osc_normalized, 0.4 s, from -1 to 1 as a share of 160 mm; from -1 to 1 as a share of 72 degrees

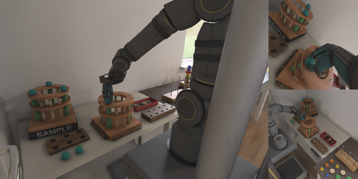R 416 97 171, -1 1 -100, 100 -10 -1, 19, tips 12 23 104, 21 55 105, 5 54 106. Base. Camera -122 392 442, 73 -59 -34, -62 -78 3

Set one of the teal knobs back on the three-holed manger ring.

[0.000, -0.002, 0.003, 0.001, -0.005, -0.586, 0.90, 0.000, 0.000, 0.000, 0.000, 0.000, 0.000, 0.000, 0.000, 0.000, 0.000, 0.000, 0.000]
